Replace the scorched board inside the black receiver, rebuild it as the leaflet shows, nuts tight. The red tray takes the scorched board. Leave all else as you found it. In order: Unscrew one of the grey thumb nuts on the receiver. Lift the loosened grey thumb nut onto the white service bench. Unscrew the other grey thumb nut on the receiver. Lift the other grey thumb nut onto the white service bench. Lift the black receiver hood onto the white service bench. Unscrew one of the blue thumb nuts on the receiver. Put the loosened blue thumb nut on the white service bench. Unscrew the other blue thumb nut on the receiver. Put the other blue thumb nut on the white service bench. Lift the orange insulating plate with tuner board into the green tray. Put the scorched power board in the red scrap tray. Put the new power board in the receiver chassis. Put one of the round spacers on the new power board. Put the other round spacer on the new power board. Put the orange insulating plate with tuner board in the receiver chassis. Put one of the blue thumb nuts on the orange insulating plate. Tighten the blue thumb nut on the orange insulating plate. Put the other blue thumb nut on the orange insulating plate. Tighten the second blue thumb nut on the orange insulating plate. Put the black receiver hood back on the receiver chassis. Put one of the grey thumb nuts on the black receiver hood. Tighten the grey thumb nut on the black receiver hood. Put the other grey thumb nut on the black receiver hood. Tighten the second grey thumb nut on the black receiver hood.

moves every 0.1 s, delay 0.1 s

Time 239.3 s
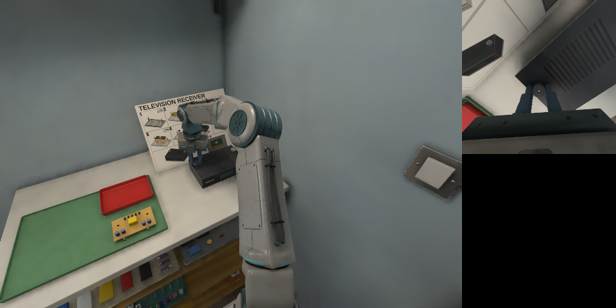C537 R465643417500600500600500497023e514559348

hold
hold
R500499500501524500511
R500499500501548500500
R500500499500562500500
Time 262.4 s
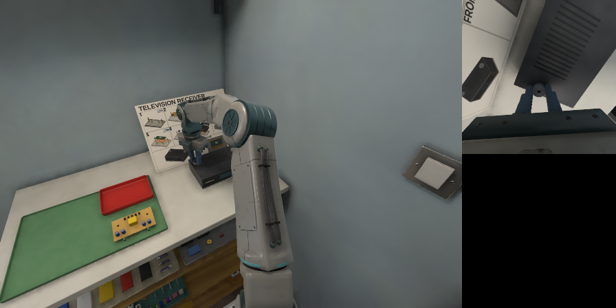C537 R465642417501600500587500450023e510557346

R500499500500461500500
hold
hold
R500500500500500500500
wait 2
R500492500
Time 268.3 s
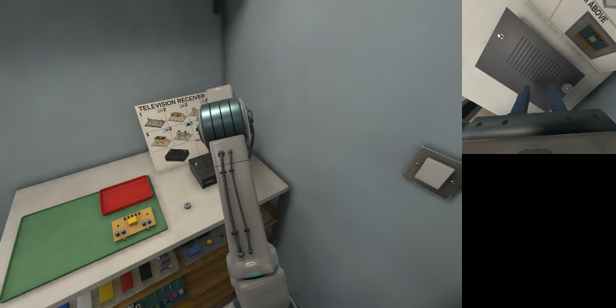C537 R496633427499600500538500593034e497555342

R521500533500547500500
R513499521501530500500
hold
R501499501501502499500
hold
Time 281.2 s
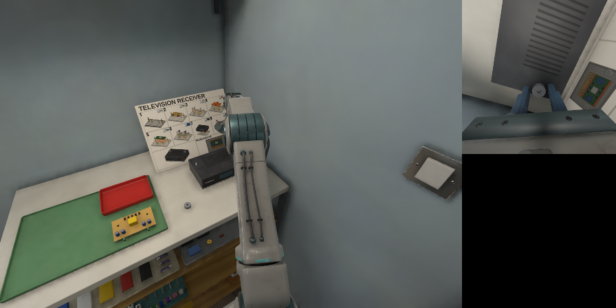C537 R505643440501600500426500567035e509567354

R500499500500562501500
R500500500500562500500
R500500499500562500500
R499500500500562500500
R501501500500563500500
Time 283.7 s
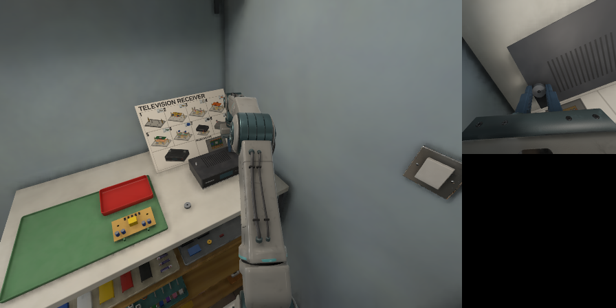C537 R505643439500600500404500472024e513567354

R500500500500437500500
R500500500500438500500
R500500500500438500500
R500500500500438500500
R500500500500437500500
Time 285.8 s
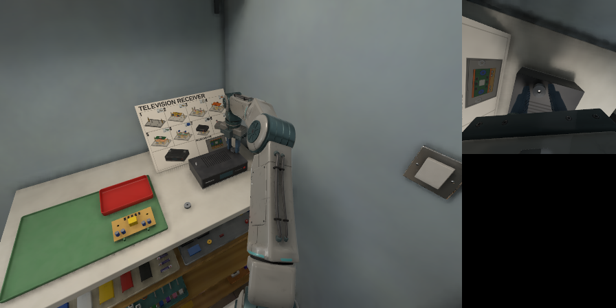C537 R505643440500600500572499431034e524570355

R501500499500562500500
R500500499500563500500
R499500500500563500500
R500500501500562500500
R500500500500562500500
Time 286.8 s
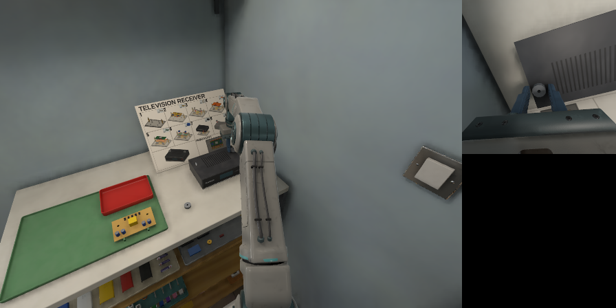C537 R505643440500600499403500477034e513567354

R500500500501563500500
R500500500500562500500
R500500500500562501500
R499500500500562500500
R500499500500562500500
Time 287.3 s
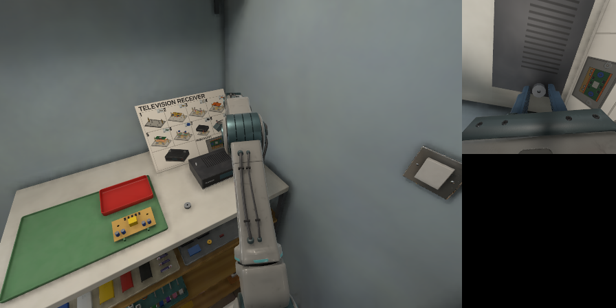C537 R505643440500600500434500575034e507567353

R500500500500562500500
R500501500500562500500
R500500500500562500500e493502499
R500500500501562500500
R501499500501563500500
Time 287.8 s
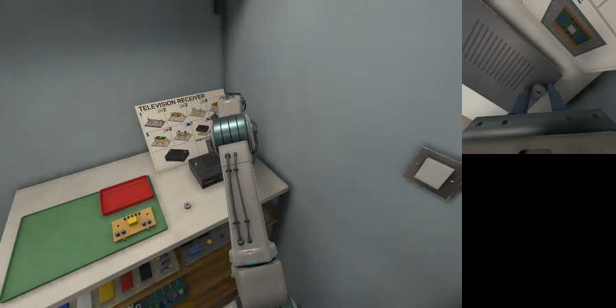C537 R505643440500600500534500594034e502568353

R500500499500559500500
R499500500500539500500
R500500500500512500486
R500499500500479500500
R500500500500454500500
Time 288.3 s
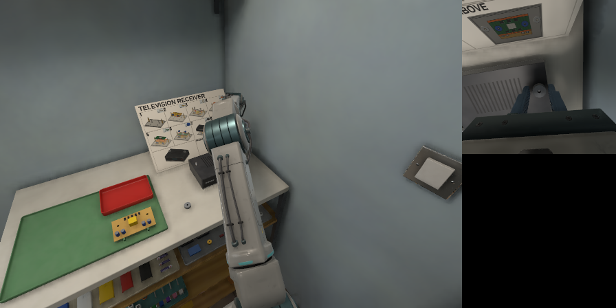C537 R505643440500600500590500544029e498569353

R500500500500440500500
R500500500500437500500
R500500500500437500495
R500500500500438500500
R500500500500438500500
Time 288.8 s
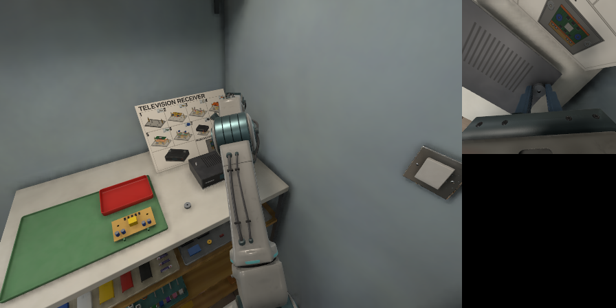C537 R505643440500600500528500596024e503567353

R500500500500438500500
R500500500500437500500
R500500500499437500500
R500500500500438500500
R500500500500438499500
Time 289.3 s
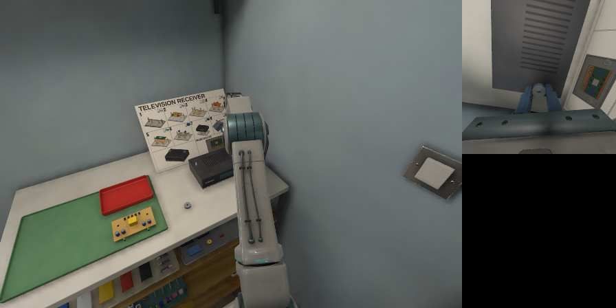C537 R505643440500600500422500562024e509567353

R500500500500438499500
R500500500500437499500
R500500500500438500500
R500500500500438500500
R500500500500438500500
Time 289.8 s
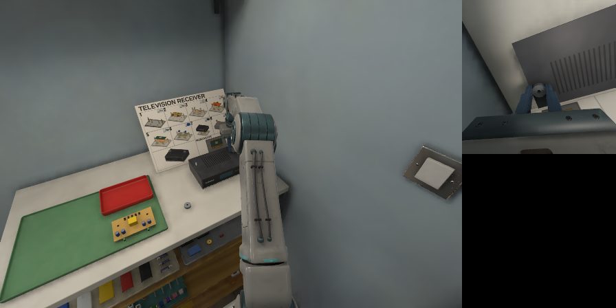C537 R505643440500600500404500471024e515567354

R500500500500437500500
R500500500500437499500
R500500500500438499500
R500500500500438500500
R500500500500438500500
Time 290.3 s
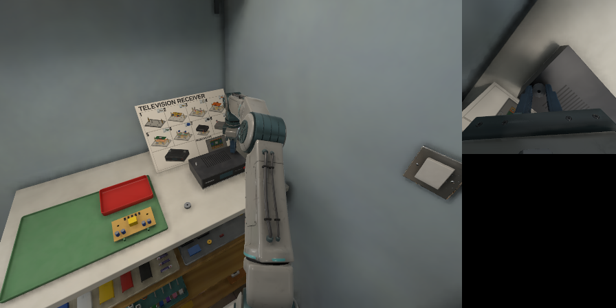C537 R505643440501600500490500400024e520568355

R500500500500437500500e514506503
R500500500500437500500
R500500500499438500500
R500500500500442500500
R500500500500462500500
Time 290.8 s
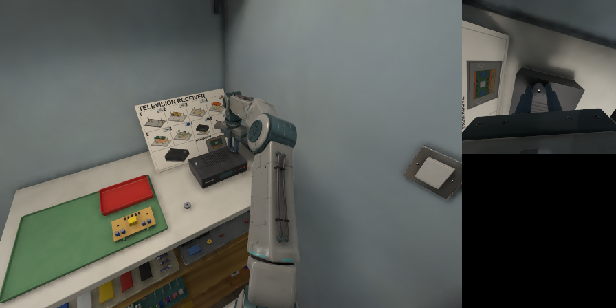C537 R505642440500600500577500436024e526570356

R500500500500483500500
hold
hold
R500500500500524500510
R500500500500548500500
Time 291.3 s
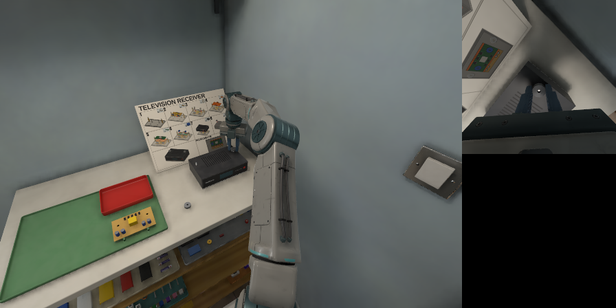C537 R505642440500600500597500476024e527571356

R500500500500562500500
R500500500500563500500
R500499500500563500500
R499500500500562500500
R500500500500562500500
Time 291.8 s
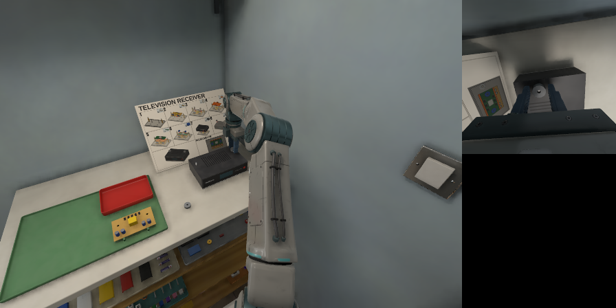C537 R505642440500600500536500407034e523569355

R500500500500562500500
R500499500500562500500
R500499500500562500500e492497499
R500500500500562500500
R501501499500563500500
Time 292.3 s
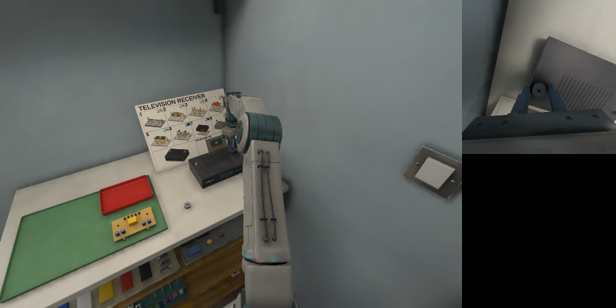C537 R505642440500600500444500417034e517567354

R499501499500563500500
R500499500500562500500
R500499501500562500500
R500500500500562500500
R500501499500562500500
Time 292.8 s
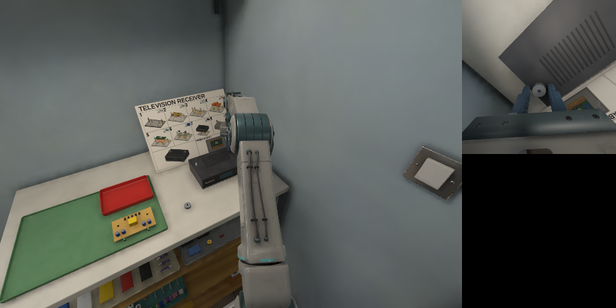C537 R505643440500600500400500509034e511567354

R500500500501562500500
R500500500501562500500
R500500500500563501500
R500500500500563501500
R500500500500562500500
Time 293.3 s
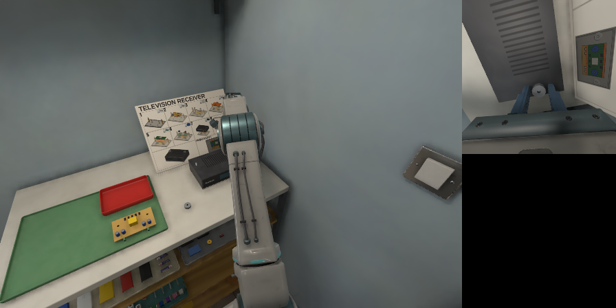C537 R505643440500600500471500596034e505567353

R499500500500562500500
R500500500500562500500
R501499500500562500500
R500499500500558500500
R499500500501539500500
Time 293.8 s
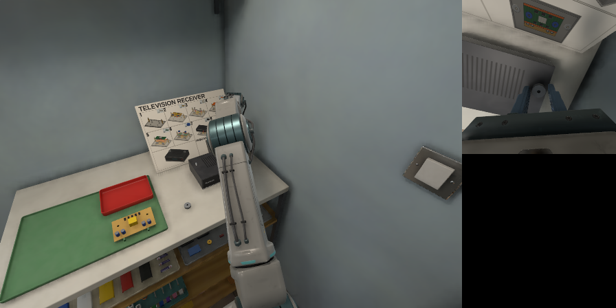C537 R505643440500600500570500571034e499569353

R500501500500513500487
R500500500500479500500
R500500500500453500500
R500500500500440500500
R500500500500438500500
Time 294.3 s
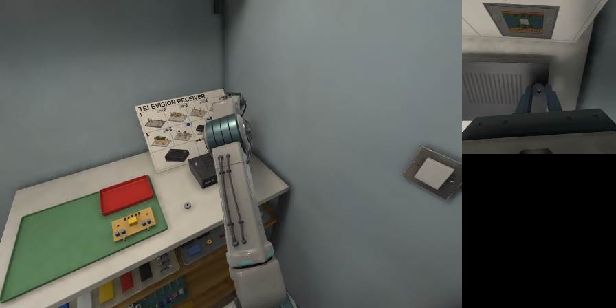C537 R505643440500600500580500560024e499569353

R500500500500438500495
R500500500500437500500
R500500500500437500500
R500500500500438500500e515498501
R500500500500438500500
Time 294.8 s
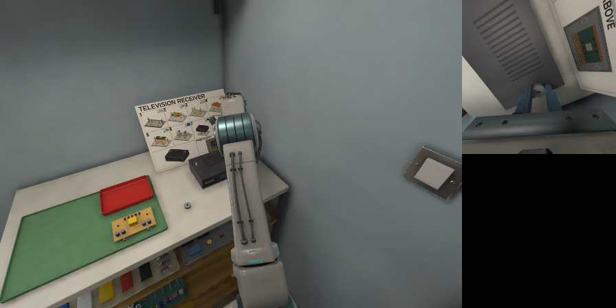C537 R505643440500600500486500599024e505567353

R500500500500438500500
R500500500500437500500
R500500500500437500500
R500500500500438500500
R500500500500438499500
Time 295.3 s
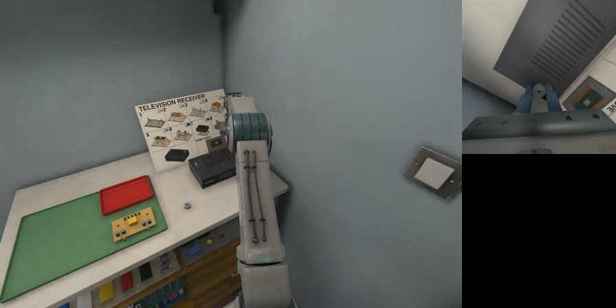C537 R505643440500600500403500524024e511567354

R500500500500438499500
R500500500500437500500
R500500500500438500500
R500500500500438500500
R500499500500438500500
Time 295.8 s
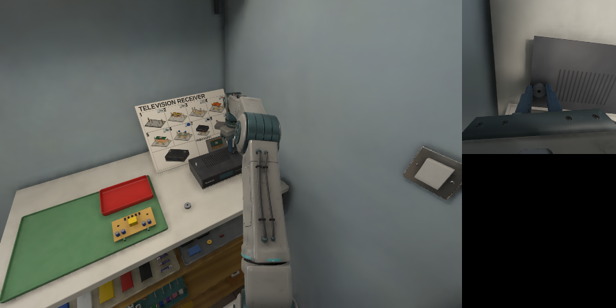C537 R505643440500600500432500426024e517567354

R500499500500437500500
R500498500500438500500
R500499500500438499500
R500498500500438499500e513506502
R500499500500437500500
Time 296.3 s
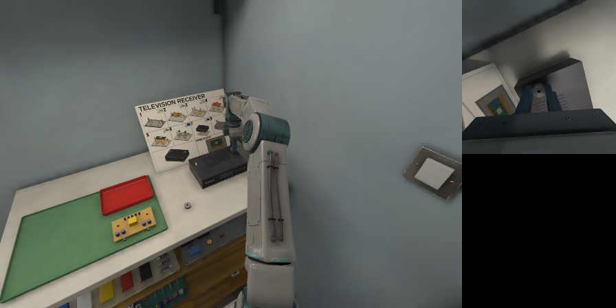C537 R505642440500600500532500405024e522569355

R500499500500438500500
R500499500500442500500
R500499500500462500500
R500499500500483500500
hold
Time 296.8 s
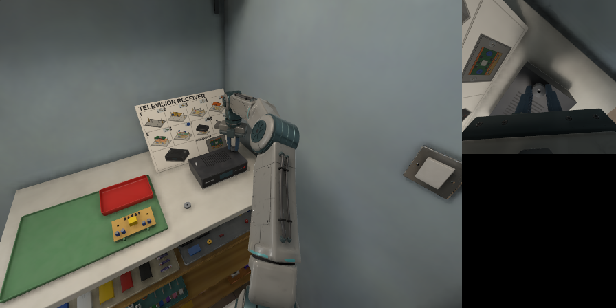C537 R505641440501600500596499472024e527571356

hold
hold
R500493500
R498486499500503500500
R485483493500518500500
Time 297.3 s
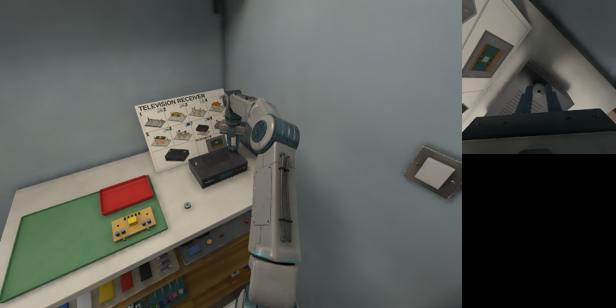C537 R505640440501600500597499475024e527571355

R470487486500535500500
R457493481500547500500
R453498479500552500500
R452500479500555500500
R452500478500556500500
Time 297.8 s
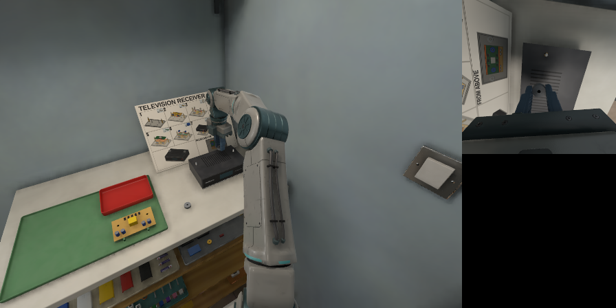C537 R488635432501600500560500420024e519563351

R451499478500556501500
R451500478500556501500
R451500478500556500500
R452500478500557500500
R452500478500557500500
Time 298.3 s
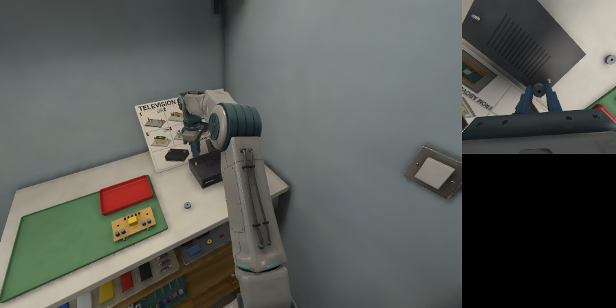C537 R463635421501600500468500405024e503557345

R453501479500555501500
R459511482500547501500
R468523486500537501500
R482536492500522500500
R493542497500509500500e494512509
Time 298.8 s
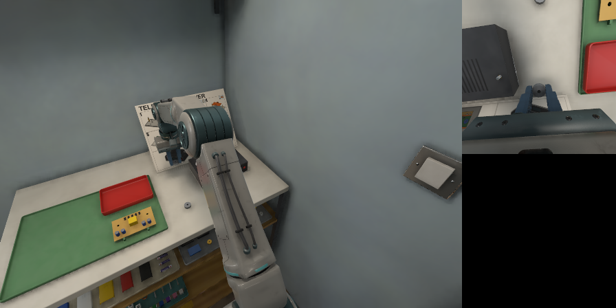C537 R443641413500600500410500457024e488557340

R500540499
R501533501
R500522500
R500514500
hold
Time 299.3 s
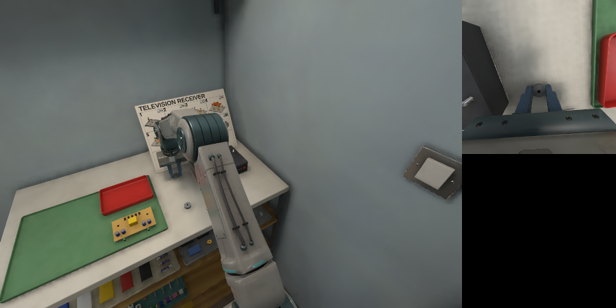C537 R443658412500600500408500460024e485563344

R500502500500500500510
hold
R500501500
hold
hold
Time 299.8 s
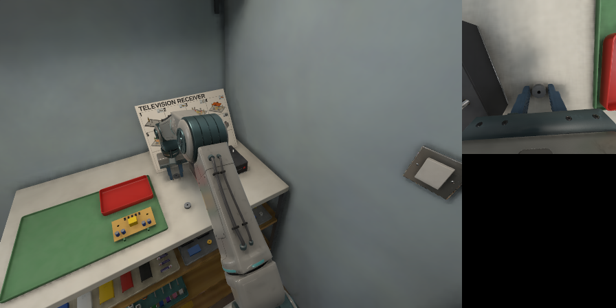C537 R443659412500600500408500460034e485564345

hold
R500486500
R500472500
R500459500
R501457500
R500458500
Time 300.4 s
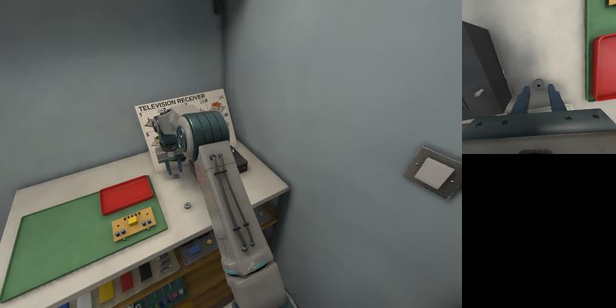C537 R443650412500600500408500460034e486560342

R500464500
R500478500
hold
hold
hold
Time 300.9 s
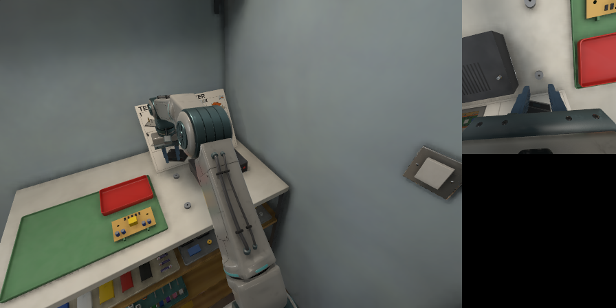C537 R443635412500600500408500460034e487556339

B496500500
B483500500
B466500499
B453500495
B449501490
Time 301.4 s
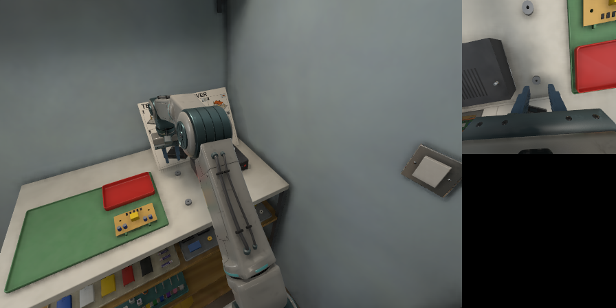C537 R443636412500600499408500460034e488557339

B453501491
B466501491
B483501494
hold
hold
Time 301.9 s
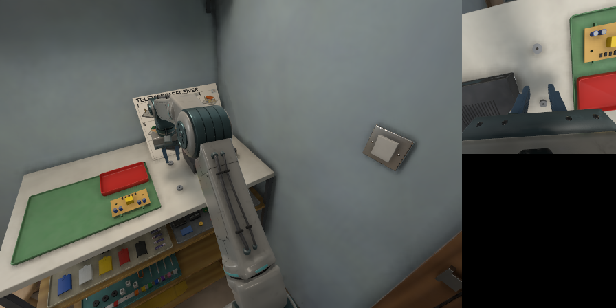C537 R442635413500600500408500460034e487556340

hold
hold
hold
hold
hold
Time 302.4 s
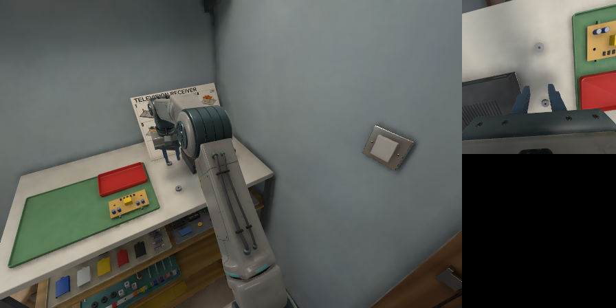C537 R443636412500600500408500460034e487557339

hold
hold
hold
R503489502499511503500 B500500500
R507479504498523506540
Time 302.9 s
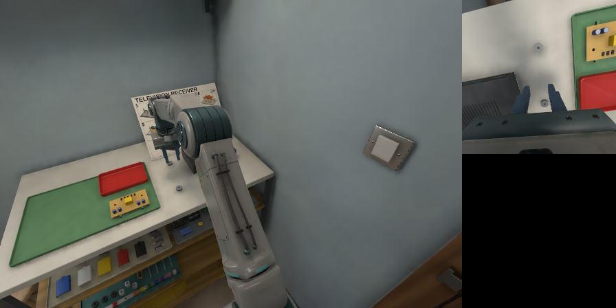C537 R443635412500600500408500460034e487557339

R511480507498535510540
R512490509499541512540
R512497511501545513536
R513499511503546513500
R514500512505545512500
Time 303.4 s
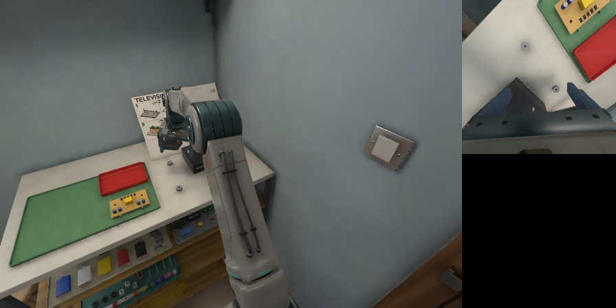C537 R447629416484599503403484516110e493551336

R514504512506544511500
R513517511506537509500
R510531508505528506500
R506542505503515503500
R501542502
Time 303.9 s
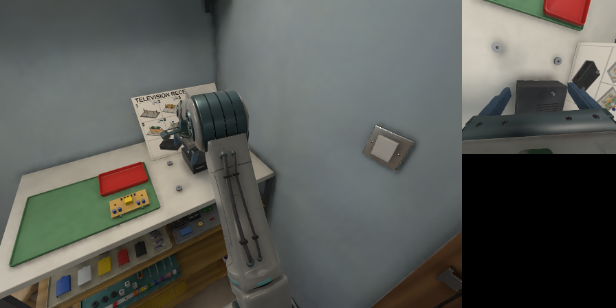C537 R454635422477594526438466571110e494546330

R501528500
hold
hold
R500499500
hold
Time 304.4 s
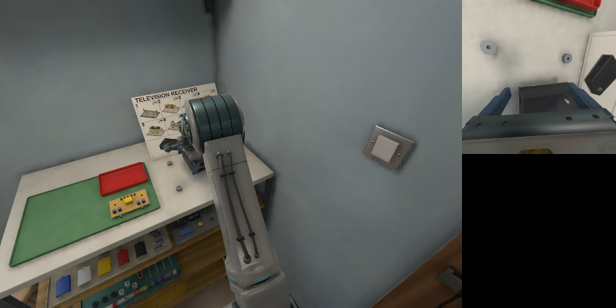C537 R454647422478593528442464573110e493548333

R499505501
R498513504
R498517506501501500500
R501515506
R503508504501500501500
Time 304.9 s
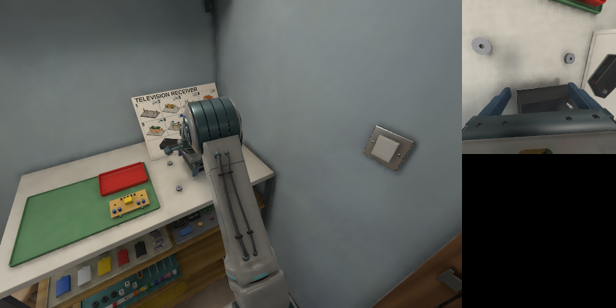C537 R454652423478593529442464573110e492551335

R506504504501500501500
R506501504501500501500
R504499503502500501500
R503498503502500501500
R503497503503501501500
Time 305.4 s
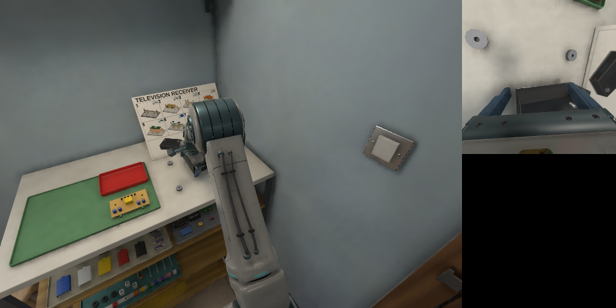C537 R456653425476592530442461572110e493552337

R504497503503501502500
R504497504503501502500
R504496504503501502500
R504496505504502502500
R503496505504502502500
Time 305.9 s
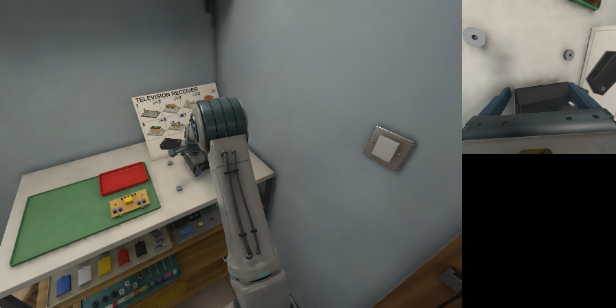C537 R456653426474591534442458570110e495551337

R503496506504502502500
R503496506504502502500
R502496506503502502500
R502495506504501503500
R501494505506501504500
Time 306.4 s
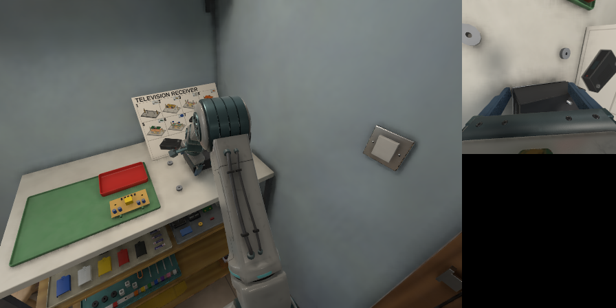C537 R455652427472589537444454568110e496550337

R501493501507501504500
R500493499508501504500
R500493498508500506500
R502493498506499508500
R503494499505500509500
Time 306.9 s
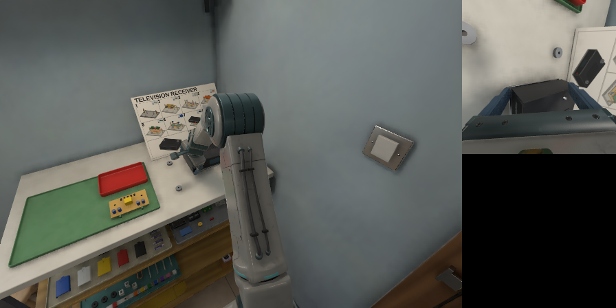C537 R455649427465581547447442562110e502548336

R502495499505502507500
R502495500507504506500
R502496500507505506500
R505496501508506506500
R507496502508506505500
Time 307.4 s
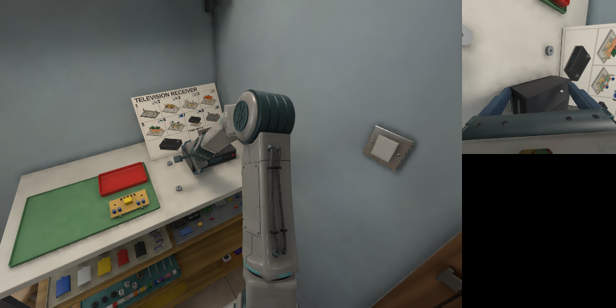C537 R456647427459571557458430558110e516548337

R510496503508506505500
R513496505507506505500
R516497507507504504500
R516498507507502504500
R517498508507501504500
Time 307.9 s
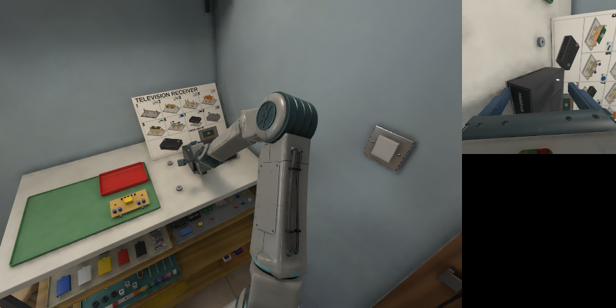C537 R462646428460560569469420552110e528551339

R517498508507500503500
R516497508507500503500
R516497508506500503500
R516498507506499503500
R514498507506499502500
